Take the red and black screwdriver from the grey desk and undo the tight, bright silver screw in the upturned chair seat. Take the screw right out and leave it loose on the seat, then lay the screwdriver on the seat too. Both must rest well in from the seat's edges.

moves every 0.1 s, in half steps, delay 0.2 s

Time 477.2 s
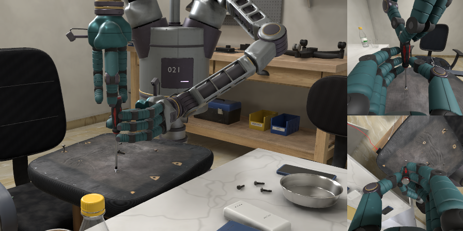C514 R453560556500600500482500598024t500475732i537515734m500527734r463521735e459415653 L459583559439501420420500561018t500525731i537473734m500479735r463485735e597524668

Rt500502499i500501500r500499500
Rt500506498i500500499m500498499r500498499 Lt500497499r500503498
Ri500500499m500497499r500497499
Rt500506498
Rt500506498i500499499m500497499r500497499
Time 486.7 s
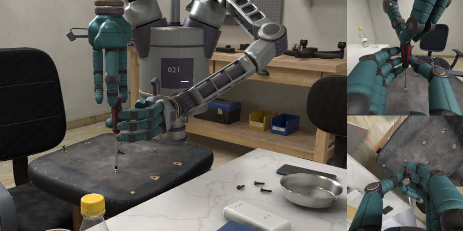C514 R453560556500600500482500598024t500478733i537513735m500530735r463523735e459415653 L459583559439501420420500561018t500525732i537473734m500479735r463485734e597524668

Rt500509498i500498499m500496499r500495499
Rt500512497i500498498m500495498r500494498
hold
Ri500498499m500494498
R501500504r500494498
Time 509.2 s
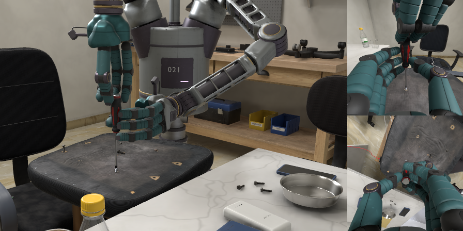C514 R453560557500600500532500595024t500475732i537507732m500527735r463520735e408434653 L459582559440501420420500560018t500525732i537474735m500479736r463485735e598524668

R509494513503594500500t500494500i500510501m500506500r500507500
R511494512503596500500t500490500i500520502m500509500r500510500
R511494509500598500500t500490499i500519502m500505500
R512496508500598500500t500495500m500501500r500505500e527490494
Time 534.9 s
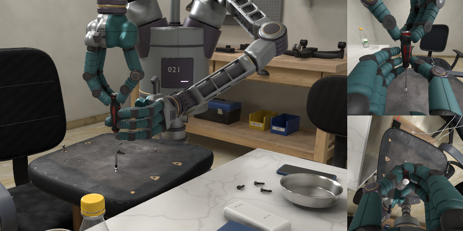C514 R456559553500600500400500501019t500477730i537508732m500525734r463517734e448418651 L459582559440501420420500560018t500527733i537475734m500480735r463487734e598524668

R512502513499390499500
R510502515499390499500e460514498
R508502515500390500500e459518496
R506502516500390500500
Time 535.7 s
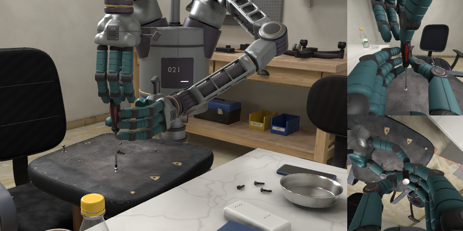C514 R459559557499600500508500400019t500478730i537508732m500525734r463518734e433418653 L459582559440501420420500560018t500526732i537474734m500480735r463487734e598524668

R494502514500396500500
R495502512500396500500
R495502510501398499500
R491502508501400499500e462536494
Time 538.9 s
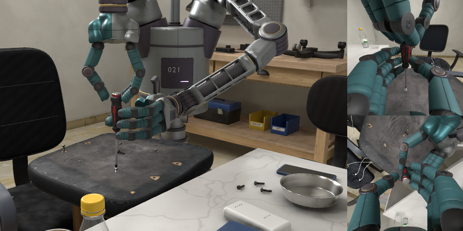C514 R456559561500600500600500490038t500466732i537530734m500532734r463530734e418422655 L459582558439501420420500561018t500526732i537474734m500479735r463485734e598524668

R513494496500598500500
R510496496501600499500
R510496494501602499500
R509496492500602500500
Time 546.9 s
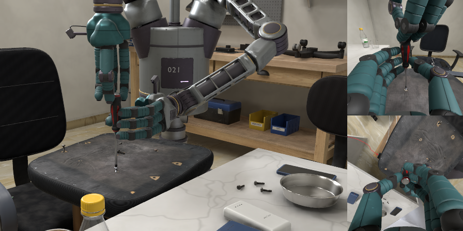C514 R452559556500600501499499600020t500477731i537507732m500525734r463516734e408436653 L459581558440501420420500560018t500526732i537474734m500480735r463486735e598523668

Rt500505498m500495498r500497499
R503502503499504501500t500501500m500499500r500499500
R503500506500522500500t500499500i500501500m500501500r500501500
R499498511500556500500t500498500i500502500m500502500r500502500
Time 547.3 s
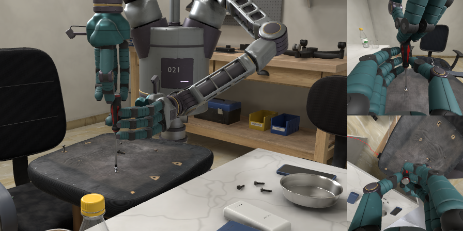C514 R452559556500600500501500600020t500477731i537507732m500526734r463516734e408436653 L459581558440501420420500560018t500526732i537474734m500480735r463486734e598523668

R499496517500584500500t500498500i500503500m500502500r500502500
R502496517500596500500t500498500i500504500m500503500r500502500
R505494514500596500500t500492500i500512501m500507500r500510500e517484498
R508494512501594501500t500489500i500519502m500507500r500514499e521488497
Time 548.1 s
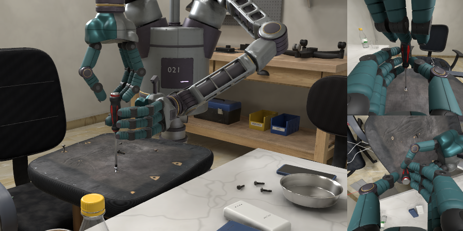C514 R454559560500600500597500526041t500465731i537529734m500534734r463533734e413425655 L459581558439501420420500561018t500526732i537474734m500480735r463485734e598523668

R514496504501596501500i500501500
R514496501500596500500
R514494498501598499500
R513494496501600499500e535502488
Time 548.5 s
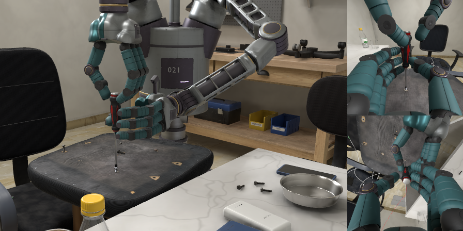C514 R456559560500600499588500453037t500466731i537531734m500531735r463532735e421421655 L459581558440501420420500560018t500526732i537474734m500480735r463486734e598523668

R510494494500602500500e535504488
R509496492500602500500
R506496492500602500500
R505496490500602500500
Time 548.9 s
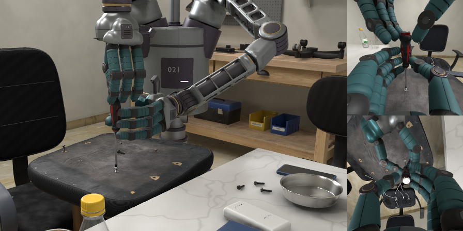C514 R458559558500600500529500404037t500466731i537531734m500531735r463531735e428419654 L459581558440501420420500561018t500526732i537474734m500480735r463486734e598523668

R502496490500604500500
R499496490500606500500
R496496490500606500500
R494496490499606501500
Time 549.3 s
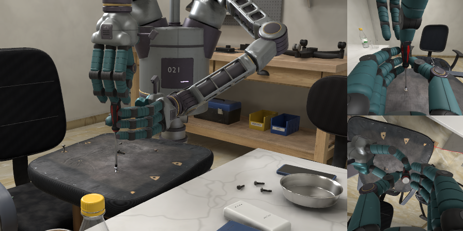C514 R459558556500600501450501413037t500466731i537531734m500531735r463531735e437418652 L459581558440501420420500560018t500526732i537474734m500480735r463486734e598523668

R492496494499606501500e529506493
R489496497497606500500
R487496498497606500500
R490496501500606500500
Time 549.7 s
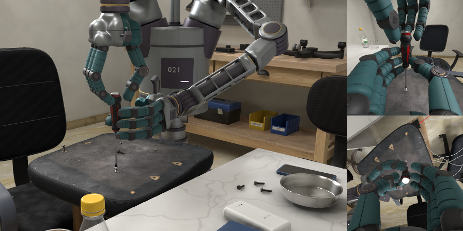C514 R457559554500600500403500478036t500466731i537531734m500531735r463531735e443417652 L459581558439501420420500561018t500526732i537474734m500480735r463486734e598523668

R490496504500606500500
R488496505499606501500
R487496509500606503500
R491494511501606501500
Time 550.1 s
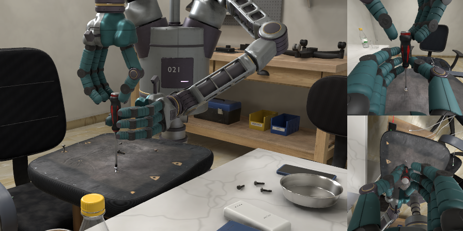C514 R454559554501600500418501557036t500466731i537531734m500531735r463531735e450416652 L459581558439501420420500561018t500526732i537474734m500480735r463486734e598523668

R494496514501606501500e534504499
R497496511500580503500
R498496507500536503500
hold
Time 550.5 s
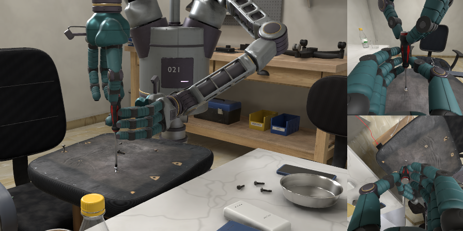C514 R452559556501600500479500598036t500466731i537531734m500531735r463531735e456414653 L459581558439501420420500561018t500526732i537474734m500480735r463486734e598523668

hold
R500496503500498500500
R500496503t500504501i500496500m500495500r500495500
hold
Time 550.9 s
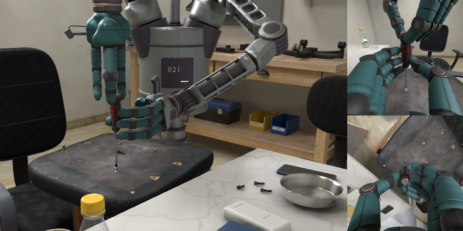C514 R452558556501600500482500598036t500466731i537531734m500531735r463531735e457414653 L459581558439501420420500561018t500526732i537474734m500480735r463486734e598523668

Ri500496500m500495500r500494500
Rt500505500i500496500m500495500r500494500
Rt500506500i500496500m500495500r500495500
Rt500506500i500496500m500495500r500494500
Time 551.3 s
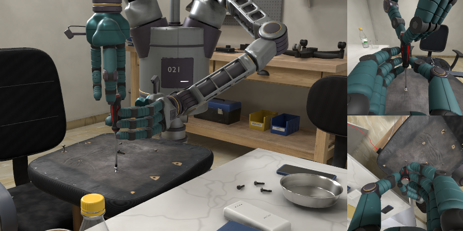C514 R452558556501600500482500598027t500471732i537526734m500525735r463525735e457414653 L459581558439501420420500561018t500526732i537474734m500480735r463486734e598523668

R501496501t500505500i500496500m500499500r500494500
Rt500501500i500496501r500494500
Ri500496500r500499499
Ri500495500r500500499
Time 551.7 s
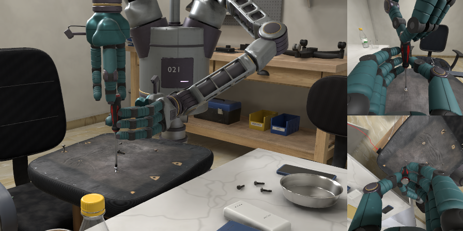C514 R452558556501600500482500598021t500475733i537521735m500524735r463519735e457414653 L459581558440501420420500560018t500526732i537474734m500480735r463486734e598523668

Rt500500499i500494499
Ri500495500
Ri500495500
Ri500496501
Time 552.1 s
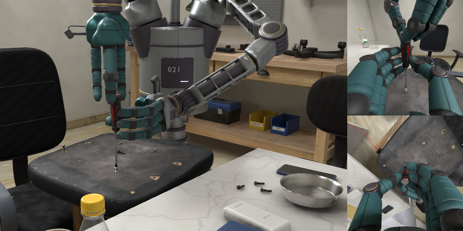C514 R452558556501600500482500598021t500474732i537516734m500524735r463520735e457414653 L459581558440501420420500560018t500526732i537474734m500480735r463486734e598523668

Ri500495500
Rt500502500i500500499m500498500
Rt500505498i500499499m500497499r500497499 Lr500502500
Rt500508497i500499498m500495498r500496498
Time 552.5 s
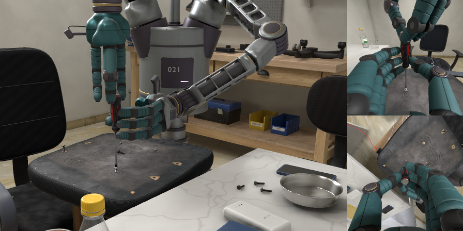C514 R452558556501600500482500598021t500474732i537511734m500524735r463520735e457414653 L459581558440501420420500560018t500526732i537474734m500480735r463486734e598523668

R500498503t500508497i500498499m500495498r500495498
R500502503i500497499m500494498
R503502500499482501500t500507498e518520490
R504502496499450501500t500508497m500494498r500495498
R507502493500424500500t500509497i500498500m500493498r500494499
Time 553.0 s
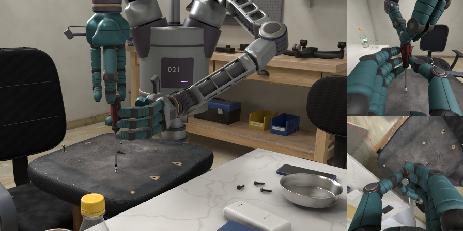C514 R452559556500600500477500597018t500477731i537509733m500523734r463519734e458414653 L459581558440501420420500560018t500526732i537474734m500480735r463485735e598523668

R507502493500408500500t500509497m500492498
R510502494499398501500r500495499
R514502495499392501500i500499499
R516502497500390500500
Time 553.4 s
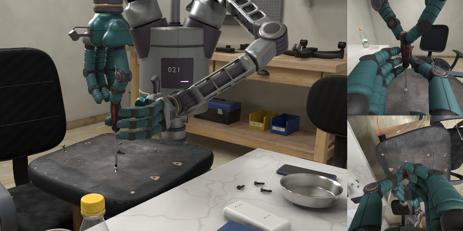C514 R453559554500600500422500563017t500478731i537507733m500523735r463518734e453416652 L459581558440501420420500560018t500526732i537475734m500480735r463486735e598523668

R516502499499390499500
R514502504499390499500
R514502506499390499500
R515502511499390499500
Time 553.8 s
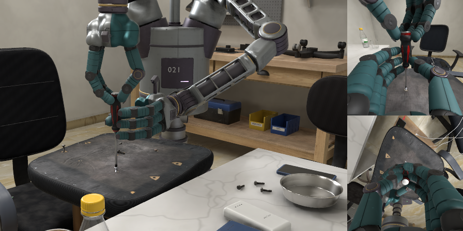C514 R456559553499600500401500485017t500478731i537507732m500523735r463518734e447418651 L459581559440501420420500560018t500527732i537475734m500480735r463486735e598523668

R513502512499390499500
R512502513499390499500
R509502516500390500500e458518495
R506502519501390499500e456518496
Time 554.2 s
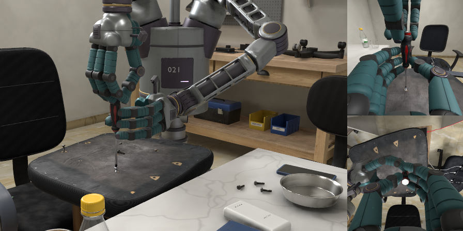C514 R459559554499600499445499416017t500478731i537507732m500523735r463518734e441417652 L459581559440501420420500560018t500527732i537475734m500480735r463486735e598523668

R503502519500392497500e459518496 L499494501
R500502518500394497500e459520496
R500502518501394499500
R498502515501394499500
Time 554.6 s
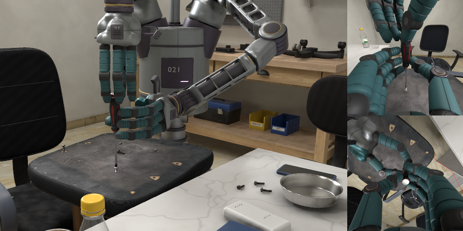C514 R459559558500600499523500403016t500478731i537507732m500523735r463519734e432418653 L459581559440501420420500560018t500526732i537475734m500480735r463486735e598523668

R494502514501396499500
R494502514501396499500 L499496501
R494502511501398499500
R491502508501400499500
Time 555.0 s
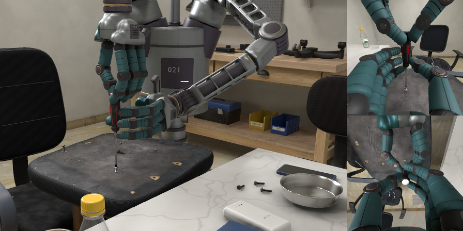C514 R458559560500600500586500449016t500478731i537507732m500523735r463518734e424419654 L459581559440500420420500560018t500526732i537475734m500480735r463486735e598523668

R491502505501400499500
R493502504500400500500e466538492
R492504500500402500500e469540493
R492504500500402500500
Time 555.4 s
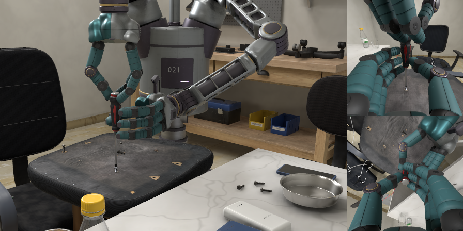C514 R455559560500600500598500521016t500478731i537507732m500522735r463518734e416423655 L459581558440500420420500560018t500526732i537474734m500480735r463486735e598523668

R496504498501402499500
R496502496500404500500
R496502493500404500500
R500504492500404500500
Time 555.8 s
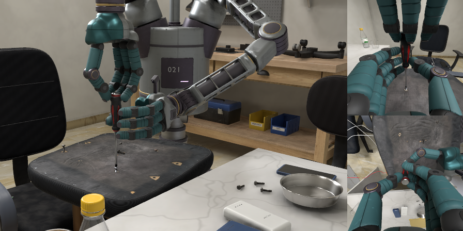C514 R453558559500600500559500581016t500478731i537507732m500522735r463518734e411428654 L459581558440501420420500560019t500526732i537474734m500480735r463486735e598523668

R500504492500408500500e485552486
R502502496500440500500t500507497m500492496
R501504499500478500500
R504502502499496501500
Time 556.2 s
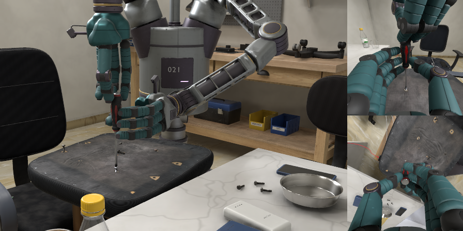C514 R452558557501600501501499600016t500478731i537507732m500522735r463518734e408435653 L459581558440501420420500560018t500526732i537474734m500480735r463486735e598523668

hold
R503502503
Rt500506498m500493498
R503500503500504500500t500502499m500497499r500498499
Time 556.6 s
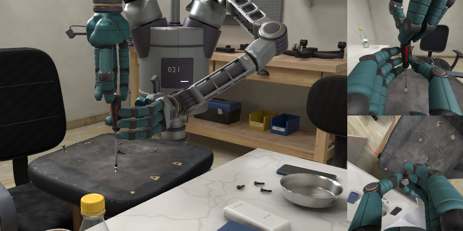C514 R452559556500600500499500600016t500478730i537507732m500522734r463518734e408435653 L459581558440501420420500560019t500526732i537474734m500480735r463486735e598523668

R503500503500510500500t500499500m500501500r500501500
R504498507500540500500t500499500i500502500m500501500r500501500
R505494512500576500500t500498500i500503500m500502500r500502500
R508494515500592500500t500497500i500504500m500502500r500502500e516484499
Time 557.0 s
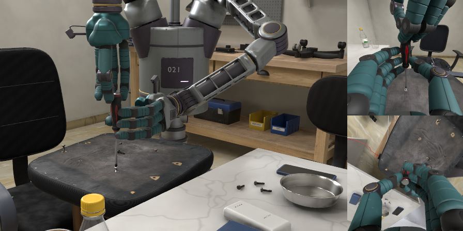C514 R452559557501600500513500599019t500477731i537507732m500524734r463520734e408434654 L459581558440501420420500560018t500526732i537474734m500479735r463486735e598523668

R508494515501594501500t500494500i500507501m500505500r500505500e519488497
R509494513501596501500t500488501i500518502m500510500r500510500e523488496
R509494510501596501500t500489501i500519502m500510500r500508500
R512496511500596500500t500494501m500505500
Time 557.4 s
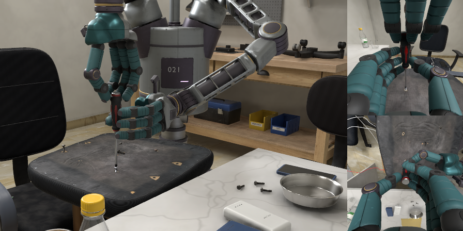C514 R453558559500600500575500566030t500471731i537515733m500529735r463526734e410428655 L459581559439501420420500561018t500526732i537473735m500479735r463486735e598523668

R512496508500598500500t500500501i500507501m500499500
R514494506501598499500i500503501m500496500
R514494504503596500500
R513494499501596501500
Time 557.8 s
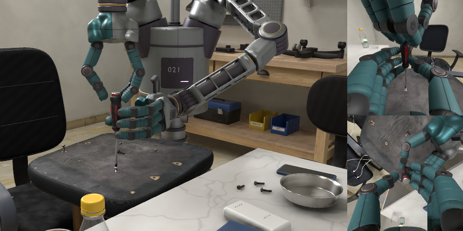C514 R456558561501600499600499496039t500466732i537530734m500533735r463531734e416423655 L459581559439501420420500561018t500526732i537473735m500479735r463486735e598523668

R514494498500598500500e533500489
R511496498500600500500
R510496496501600499500
R510496494501600499500
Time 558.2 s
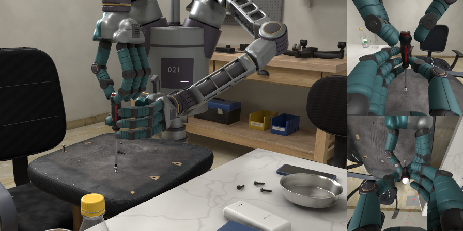C514 R458558560500600500569500428037t500467732i537530735m500531735r463531734e423420654 L459581559439501420420500561018t500526732i537473735m500479735r463486735e598523668

R508496491500602500500
R506496489500604500500
R503494492500604500500
R499496490500606500500
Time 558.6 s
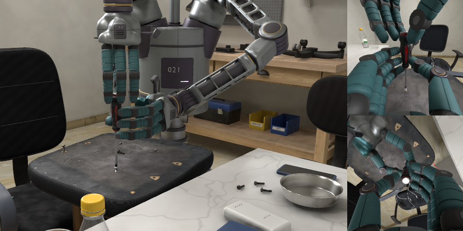C514 R460558557501600500497500400037t500467732i537530735m500531735r463531734e432418653 L459581558440501420420500560018t500526732i537473735m500479735r463486735e598523668

R496496490499606501500e532510490
R495496491499606501500e529510490
R493496493500606500500e533508492
R490496495499606499500e533506492
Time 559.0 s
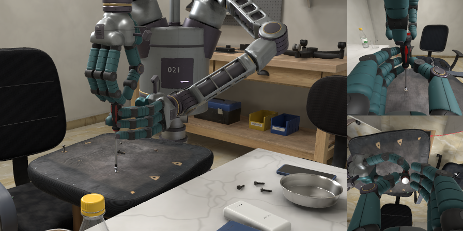C514 R459558555500600501425500434037t500467732i537530735m500531735r463531734e439418652 L459581558440501420420500560018t500526732i537473735m500479735r463486735e598523668

R489496497499606501500e533506495
R489496499499606501500
R489496502499606501500 Lr500503498
R488496505499606501500
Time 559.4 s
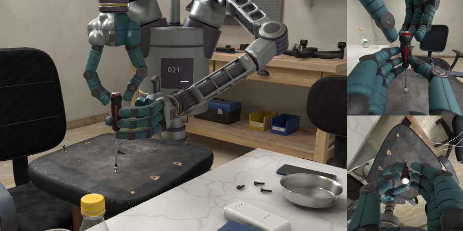C514 R456558554501600500401501511036t500467732i537530735m500531735r463531734e446417652 L459581559440501420420500560018t500526732i537473735m500479735r463486735e598523668

R488496508500606500500
R490496509500606500500
R492496512501604501500
R495496512500594503500
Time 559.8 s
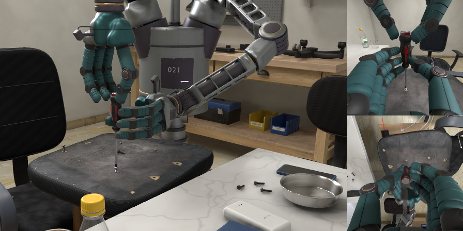C514 R454558555502600500441501581036t500467732i537530735m500531735r463531734e452415653 L459581558439501420420500561018t500526732i537473735m500479735r463486734e598523668

R498496507500556503500
hold
R500496503
hold
